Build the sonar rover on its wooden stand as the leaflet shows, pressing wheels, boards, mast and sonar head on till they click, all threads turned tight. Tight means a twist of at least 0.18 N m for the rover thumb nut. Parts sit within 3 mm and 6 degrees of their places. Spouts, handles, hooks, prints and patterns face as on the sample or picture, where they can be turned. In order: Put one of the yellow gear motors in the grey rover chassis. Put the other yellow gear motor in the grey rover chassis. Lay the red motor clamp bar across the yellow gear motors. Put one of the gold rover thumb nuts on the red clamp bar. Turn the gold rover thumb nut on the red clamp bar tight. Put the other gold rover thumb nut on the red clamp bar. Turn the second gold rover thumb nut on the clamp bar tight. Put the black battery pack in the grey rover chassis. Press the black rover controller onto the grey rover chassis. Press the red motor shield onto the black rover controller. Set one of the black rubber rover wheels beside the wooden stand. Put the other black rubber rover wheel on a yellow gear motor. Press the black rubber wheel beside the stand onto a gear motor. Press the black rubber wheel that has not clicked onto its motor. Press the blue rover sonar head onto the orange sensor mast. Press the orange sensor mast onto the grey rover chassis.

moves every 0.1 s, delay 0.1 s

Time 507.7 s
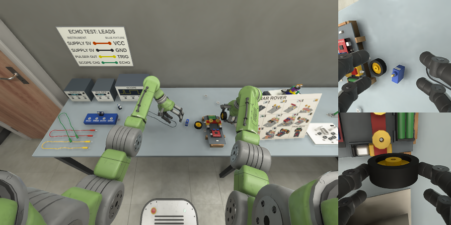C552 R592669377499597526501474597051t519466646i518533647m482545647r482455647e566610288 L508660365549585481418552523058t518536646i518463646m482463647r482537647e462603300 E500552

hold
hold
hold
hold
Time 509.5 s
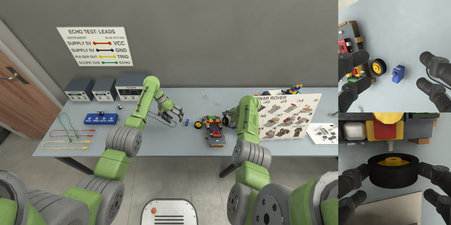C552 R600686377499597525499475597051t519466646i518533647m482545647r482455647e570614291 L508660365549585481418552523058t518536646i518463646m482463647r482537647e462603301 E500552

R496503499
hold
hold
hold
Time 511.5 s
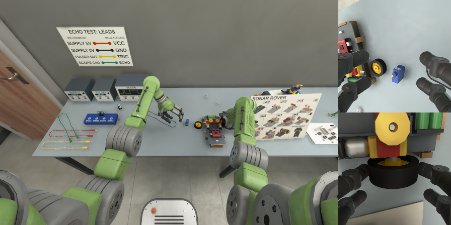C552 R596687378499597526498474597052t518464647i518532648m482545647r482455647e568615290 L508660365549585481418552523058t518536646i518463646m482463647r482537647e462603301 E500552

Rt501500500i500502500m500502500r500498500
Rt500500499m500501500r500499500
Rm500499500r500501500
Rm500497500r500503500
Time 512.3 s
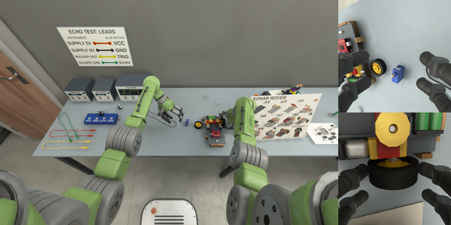C552 R596687378499597526498474597055t519463646i518534648m482541647r482459647e568615290 L508660365549585481418552523058t518536646i518463646m482463647r482537647e462603301 E500552

R510499499m500498500r500502500
R508499498
R504499498t500497500i500505499
R501499499
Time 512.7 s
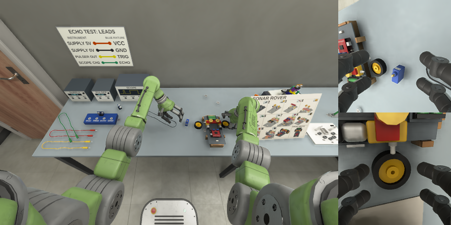C552 R600687377499597526498474597055t519463646i518535648m482540647r482460647e569615291 L508660365549585481418552523058t518536646i518463646m482463647r482537647e462603301 E500552

hold
hold
hold
hold
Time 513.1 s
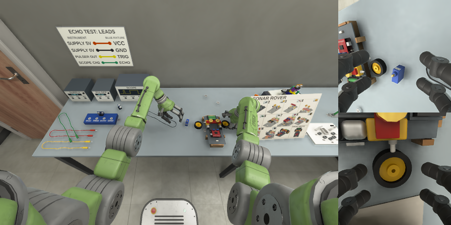C552 R600687378499597526498474597062t519461646i518539647m482540647r482460647e570615291 L508660365549585481418552523058t518536646i518463646m482463647r482537647e462603301 E500552

hold
R499492499 L500499499504506502500t500503500i500498500m500498500r500503499
R499484499 L500499498509513503500t500507500i500494500m500494500r500506499
R498475499 L500498498514522506500r500506500
R496469500499500500500 L500499498518529508500i500496500m500496500
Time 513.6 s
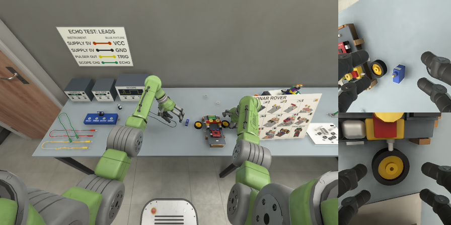C552 R600683377499597526498474597063t519461646i518539647m482540647r482461647e569613290 L509660365544588482420547536066t518541646i518459646m482460647r482540646e464604300 E500552

R489463506497500500500 L501498498519534509500
R479463512495500500500 L501499498518536510500
R467470521492500500500 L500499499516537511500
R459481527489500500500 L500499499514536511500
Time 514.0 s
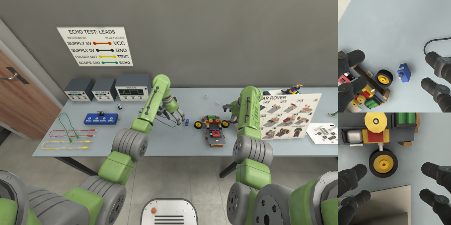C552 R594669381499598521498479598063t519461646i518539647m482540647r482461647e567605297 L509660365524596490444522580070t518543646i518457646m482457647r482543647e469607298 E500552

R459487530488500499500 L500499499511534511500
R463489529488500499500 L500499499508531511500
R470489524491500500500 L501499498506526510500
R478488518494500500500 L501499497504520508500
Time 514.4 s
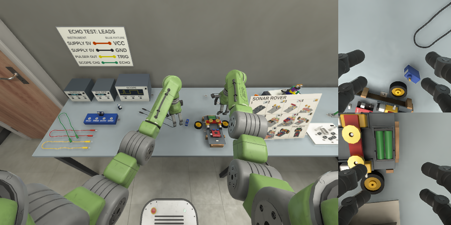C552 R579665392500600504498496600063t519461646i518539647m482540647r482461647e563589316 L509660365506600497485504599070t518543646i518457646m482457647r482543647e474608296 E500552

R486491509497500500500 L500499497502512505500
hold
hold
hold
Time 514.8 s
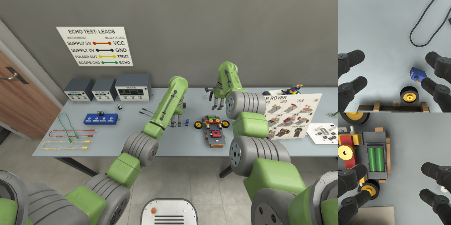C552 R574663397500600499498501600063t519461646i518539647m482540647r482461647e562583322 L509660364499600499500501600070t518543646i518457646m482457647r482543647e476609296 E500552

hold
hold
hold
R499498496 L498499499
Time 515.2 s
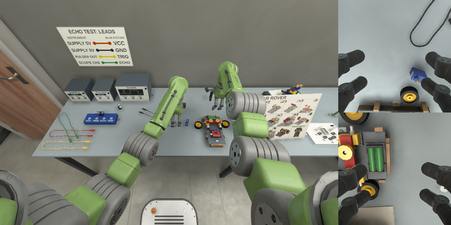C552 R574663397500600500498500600063t519461646i518539647m482540647r482461647e562583322 L509660365499600499499501600070t518543646i518457646m482457647r482543647e476609296 E500552

R499498496
hold
hold
hold
B502496500
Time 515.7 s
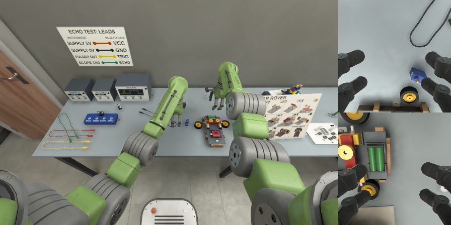C552 R574663396500600500498500600063t519461646i518539647m482540647r482461647e562584321 L508660365499600499499501600070t518543646i518457646m482457647r482543647e476609296 E500552

B506487500
B511475500
B516464500
B520455499
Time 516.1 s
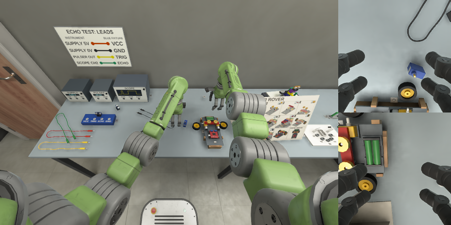C552 R576662397501600500498500600063t519461646i518539647m482540647r482461647e564584323 L510660365500600499499501600070t518543646i518457646m482457647r482543647e478609297 E500552

B523448499
B524444499
B525443500
B524445499
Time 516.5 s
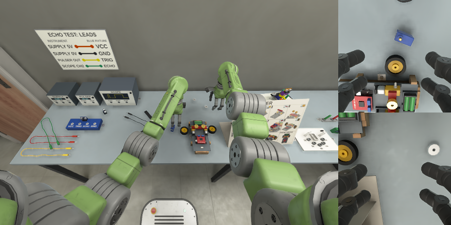C552 R574663396500600500498500600063t519461646i518539647m482540647r482461647e561584321 L508660365499600499499501600070t518543646i518457646m482457647r482543647e475608295 E500552

B522450499
L497499498 B519457499
B515466500
B510477500
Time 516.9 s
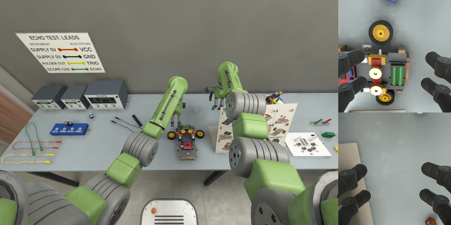C552 R573663396500600500498500600063t519461646i518539647m482540647r482461647e558584320 L507660364499600499499501600070t518543646i518457646m482457647r482543647e472609294 E500552

L496498497501500499500 B505489500
L496498497
hold
hold
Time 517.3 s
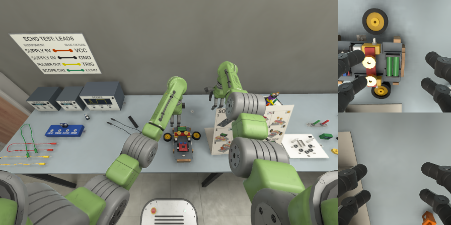C552 R574662396500600500498500600063t519461646i518539647m482540647r482461647e561584321 L508660364500600500499500600070t518543646i518457646m482457647r482543647e475609295 E500552

hold
hold
hold
hold
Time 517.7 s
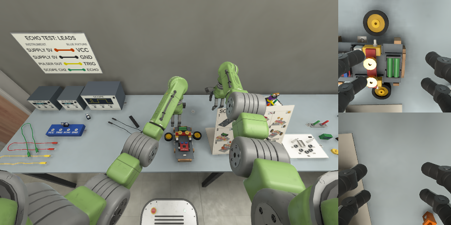C552 R574663396500600500498500600063t519461646i518539647m482540647r482461647e562584321 L509660365500600500499500600070t518543646i518457646m482457647r482543647e475609296 E500552

hold
hold
hold
L496506495
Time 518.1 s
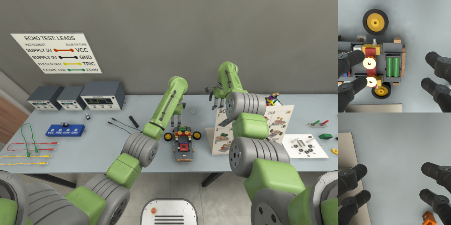C552 R574663396500600500498500600063t519461646i518539647m482540647r482461647e562584321 L508660365500600500499500600070t518543646i518457646m482457647r482543647e476609295 E500552

L492514491
L487524486
L483529482
L481532480
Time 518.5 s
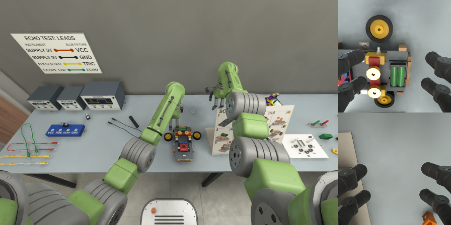C552 R574663396500600500498500600063t519461646i518539647m482540647r482461647e561584321 L504669360500600500499500600070t518543646i518457646m482457647r482543647e472616290 E500552

L481531481
L485525484
L490517489
L495508495
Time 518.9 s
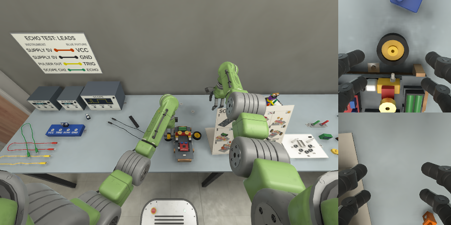C552 R574663397500600500498500600063t519461646i518539647m482540647r482461647e562584322 L498679354500600500499500600070t518543646i518457646m482457647r482543647e468623283 E500552

L498503498
hold
hold
L499505498
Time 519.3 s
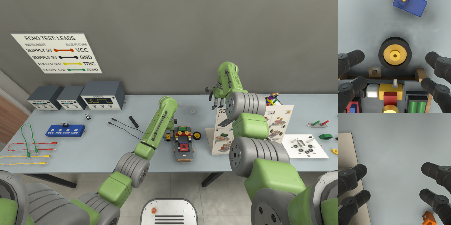C552 R574663396500600500498500600063t519461646i518539647m482540647r482461647e562584321 L498680354500600500499500600070t518543646i518457646m482457647r482543647e467624282 E500552

L499512499
L499519499
L499521500501501499500
L499522499
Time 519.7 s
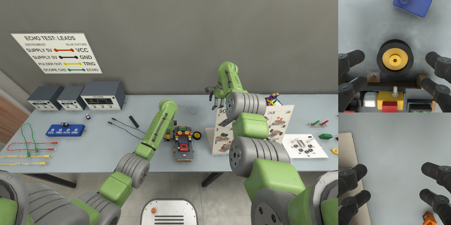C552 R574663396500600500498500600063t519461646i518539647m482540647r482461647e562584321 L498687354500600500500500600070t518543646i518457646m482457647r482543647e467626282 E500552

L500519499
L500514498
L499509498
L499504499
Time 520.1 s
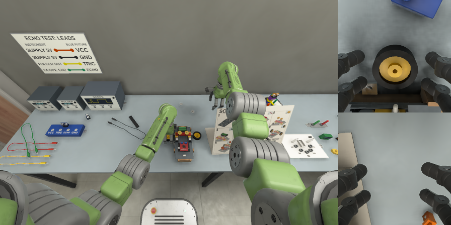C552 R574663396500600500498500600063t519461646i518539647m482540647r482461647e562584321 L498694353500600500500500600070t518543646i518457646m482457647r482543647e467628282 E500552

hold
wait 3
Lt500497501i500503500m500503500r500497500
Lt500495501i500505500m500505500r500495500
Lt500495500i500505500
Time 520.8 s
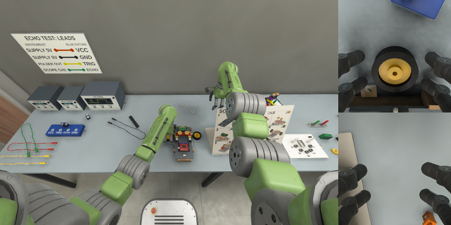C552 R574663396500600500498500600063t519461646i518539647m482540647r482461647e562584321 L498694354500600500500500600066t518541647i518459646m482459647r482541647e467628282 E500552

Lt500495500i500505500m500505500r500495500
Lt500495500i500505500m500505500r500495500
Lt500495500i500505500m500505500r500495500
Lt500495500i500505500m500505500r500495500
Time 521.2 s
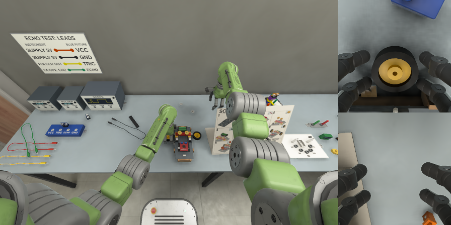C552 R574663396500600500498500600063t519461646i518539647m482540647r482461647e562584321 L498694354500600500500500600054t518534647i518465646m482465647r482535647e467628282 E500552

Lt500495500i500505500m500505500r500495500
Lt500495500i500505500m500505500r500495500
Lt500495500i500505500m500505500r500494500
Lt500495500i500505500m500505500r500494500
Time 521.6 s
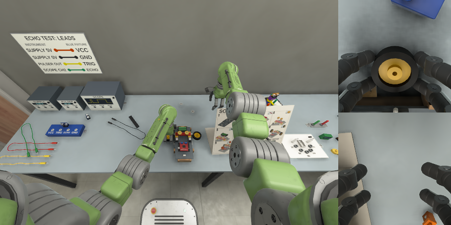C552 R574663396500600500498500600063t519461646i518539647m482540647r482461647e562584321 L498694354500600500500500600042t518528647i518470647m482470647r482529647e467628282 E500552

Lt500499500i500505500m500502500r500494500
Lt500496499i500505499m500506499r500495499
Lt500491497i500512497m500514496r500488496
Lt500486495i500519494m500521493r500480493
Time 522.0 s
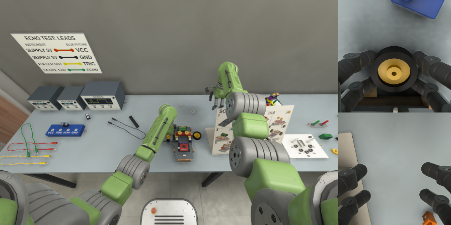C552 R574663396500600500498500600063t519461646i518539647m482540647r482461647e562584321 L498694354500600500500500600039t519527647i518472647m482472647r482527647e467628282 E500552

Lt500486495i500520493m500521493r500480493
Li500520494
Lt500487496
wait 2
R490497496500498503500t500494501i500506500m500505500r500494500e498506500 L499492499
R480495495500496507500e497510497 L499483499e500497503
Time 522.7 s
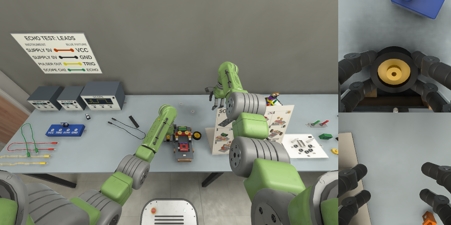C552 R574663396500600500498500600063t519460646i518540647m482540647r482460647e562584321 L498694354500600500500500600037t519526646i518473646m482473646r482526646e467627282 E500552

R468493493500491513500t500496500e497516496 L499472500
R459491492501487520500i500502500e500517497 L500464500
R453491492502484525500e503510498 L502454503500499500500e502489505
R452491492504483528500e504506500 L505448507500496499500
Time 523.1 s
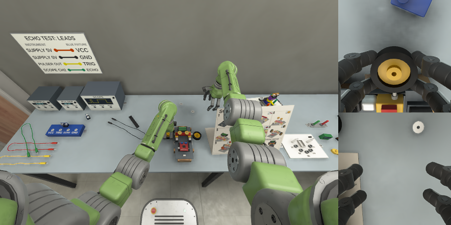C552 R560660395479598499484498599073t519455647i518545647m482544647r482455647e561591319 L498682354501600501500499600037t519526646i518473646m482473646r482526646e467625283 E500552

R453492492505484527500e503509501 L510449516502488495500
R456491493505487524500e501507500 L514454525503479489500e503485512
R464494493503491517500e498505500 L517470529504471484500
R474494495502495511500 L517484530503466480500
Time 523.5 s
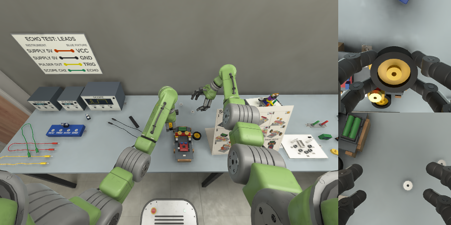C552 R541657392447585497468483593073t519455647i518545647m482544647r482455647e561595318 L503663362510599506479496598037t519526646i518473646m482473646r482526646e468618289 E500552

R486496496 L513494525501463477500
R495497497501499502500 L509499518500463476500
L505501511497464474500
R499499497 L503500507495465473500
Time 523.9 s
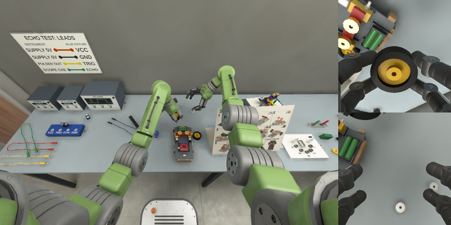C552 R536655392442582497466479592073t519455647i518545647m482544647r482455647e560595317 L509660372535592518434510575037t519526646i518473646m482473646r482526646e464621288 E500552

L502501506493467472500
L503502507491468471500
L505503509489470470500
L508504512487472469500
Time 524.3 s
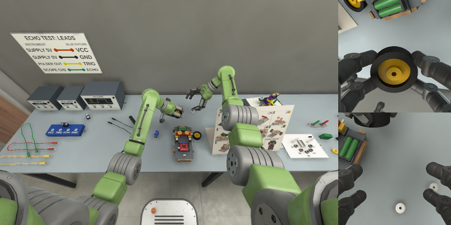C552 R536656392442581497466479592073t519455647i518545647m482544647r482455647e560595318 L512660376557576530419547535037t519526646i518473646m482473646r482526646e459626282 E500552

L513506518486475469500
Re500500502 L517508522486479472500e500494510
L517507522491487482500
L514505518
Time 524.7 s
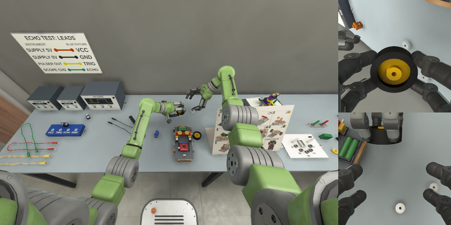C552 R536656392442581497466479592073t519455647i518545647m482544647r482455647e561596318 L518663384573556539440580498037t519526646i518473646m482473646r482526646e458626284 E500552

L509503509
hold
L500500498
hold
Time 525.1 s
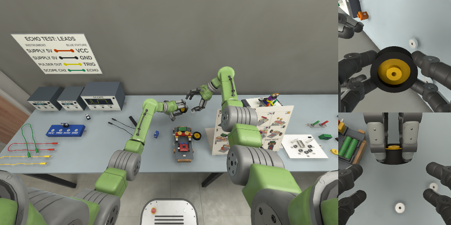C552 R536657392442581497466479592073t519455647i518545647m482544647r482455647e560596317 L521665388574555540442581496037t519526646i518473646m482473646r482526646e459626287 E500552

hold
hold
L500499500
hold
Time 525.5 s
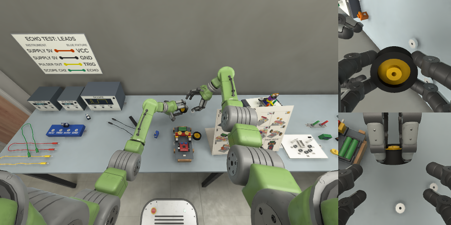C552 R536657392442581497466479592073t519455647i518545647m482544647r482455647e560596318 L521665388574555540442581496037t519526646i518473646m482473646r482526646e459626287 E500552

hold
L500499498
hold
hold
R495503497
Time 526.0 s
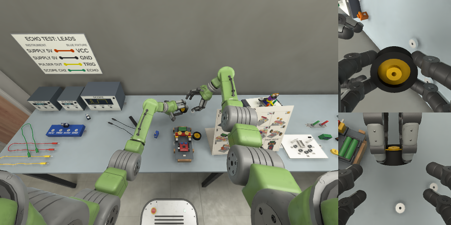C552 R536657392442581497466479592073t519455647i518545647m482544647r482455647e560596317 L521665388574555540442581496037t519526646i518473646m482473646r482526646e459626287 E500552

R491508497500501500500
R488513497 Lt499487497i501520494m501520494r501481494
R487515497
R487516497500500500500 Li501520494m501520494r501481494
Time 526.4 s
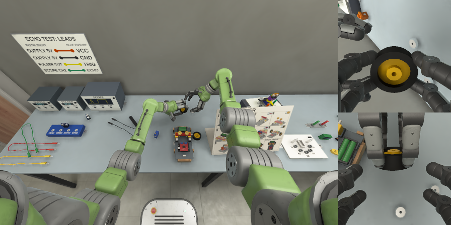C552 R533661391442581497466480592073t519455647i518545647m482544647r482455647e558599317 L521665388574555540442581496037t519526646i518473646m482473646r482526646e459626287 E500552

R488515497 Li501520494m501520494r501481494
R490511497 Li501520494m501520494r501481494
R493507498 Li501520494m501520494r501481494
R496504498 Li501520494m501520494r501481494
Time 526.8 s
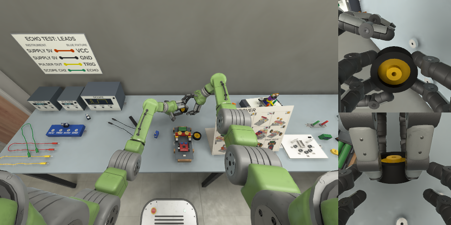C552 R528667391442581497466480592073t519455647i518545647m482544647r482455647e557600317 L521665388574555540442581496037t519526647i518473646m482473646r482526646e459626287 E500552

Li501520494m501520494r501481494
Li501520494m501520494r501481494
Li501520494m501520494r501481494
Rt500510500i500491500 Li501520494m501520494r501481494
Ri500489500 Li501520494m501520494r501481494
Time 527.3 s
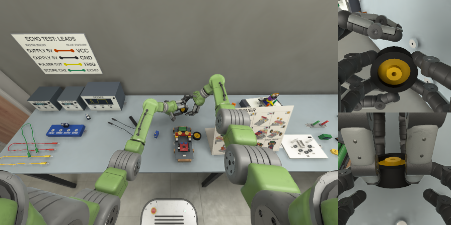C552 R528668391442581497466480592073t519456647i518545647m482544647r482455647e556600318 L521665388574555540442581496037t519526647i518473646m482473646r482526646e459626287 E500552

Ri500489500 Li501520494m501520494r501481494
Ri500490500 Li501520494m501520494r501481494
Ri500491500 Li501520494m501520494r501481494
Rt500501500i500491500 Li501520494m501520494r501481494
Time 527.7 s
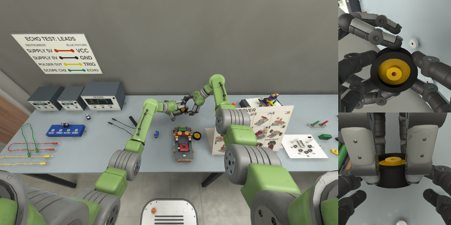C552 R528668391442581497466480592052t519465647i518533647m482544647r482455647e556600318 L521665388574555540442581496037t519526647i518473646m482473646r482526646e459626287 E500552

Rt500502500i500490499 Li501520494m501520494r501481494
Rt500503500 Li501520494m501520494r501481494
Rt500505500 Li501520494m501520494r501481494
Rt499506499 Li501520494m501520494r501481494
Rt499507499 Li501520494m501520494r501481494
Rt500507498 Li501520494m501520494r501481494
Lt499487496i501520494m501520494r501481494
Lt500490497i501515496m501515496r501485496
Lt500497499i500505499m500505499r500495499
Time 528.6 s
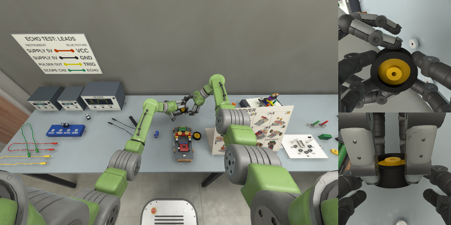C552 R528668391442581497467480592050t518466646i518532648m482544647r482455647e556600317 L521665388574555540442581496038t519526647i518473646m482472646r482527647e459626287 E500552

Lt500501500i500499500m500499500r500501500
Lt500501500i500499500r500501500
Lt500502500i500498500m500498500r500501500
Lt500502500i500498500m500498500r500502500
R499498497 Lt500506500i500494500m500494500r500505500
Lt500509500i500492500m500492500r500508500
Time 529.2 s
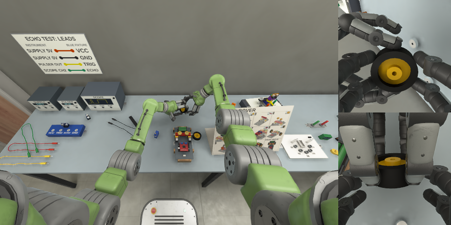C552 R528668391442581497466480592050t518466646i518532648m482544647r482455647e556600317 L521665388574555540442581496044t519530647i518470646m482470646r482530647e459626287 E500552

Lt500507500i500494500m500494500
hold
L499499498
L495495496
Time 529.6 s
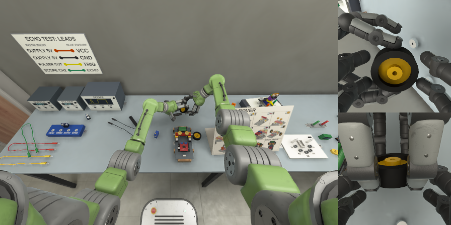C552 R528668391442581497466480592050t518466646i518532648m482544647r482455647e556601317 L521665388574555540442581496058t519537647i518463646m482463646r482536647e459626287 E500552

L489491494
L482487490
L478484487
L477483486
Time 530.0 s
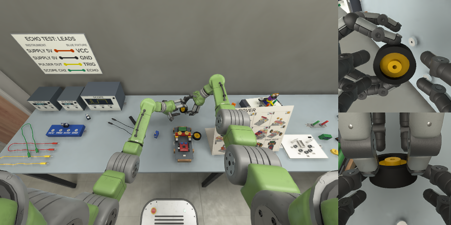C552 R528668391442581497466480592050t518466646i518532648m482544647r482455647e556600317 L516661385573555540442581496058t519537647i518463646m482463646r482537647e456627283 E500552

L478483488
L483487490
L489491493
L495495496
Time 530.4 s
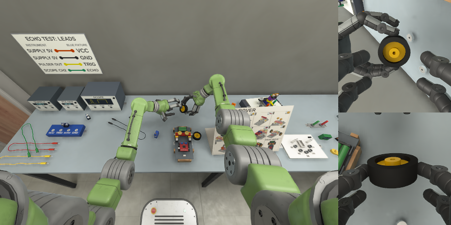C552 R528668391442581497466480592050t518466646i518532648m482544647r482455647e557600318 L508655381574555540442581496058t519537647i518463646m482463646r482537647e454627279 E500552

hold
L499499499
hold
R499499497501499500500 L498499500
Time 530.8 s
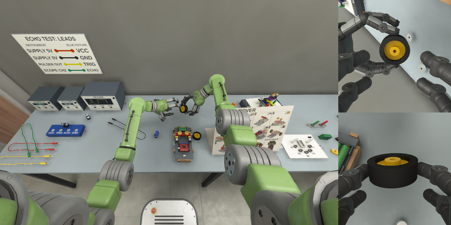C552 R528668391442581497466480592050t518466646i518532648m482544647r482455647e556600317 L507654381574555540442581496058t519537647i518463646m482463646r482537647e454627279 E500552

R494499491504494499500 L493495503498500504500
R488498484508488497500 L486489508494500510500
R483498478514479495500 L478483514489500520500
R481498475518472494500 L472479518485501529500
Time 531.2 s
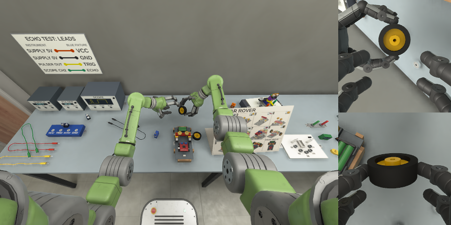C552 R524667386446584497451471582050t518466646i518532648m482544647r482455647e553608311 L502651384565567535431572490058t519537647i518463646m482463646r482537647e454621286 E500552

R480498475519468493500 L471478520482500534500
R483498478519467493500 L472478520481500536500
R486498482517468493500 L475480517483500533500
R489499483514469493500 L476480516485500529500
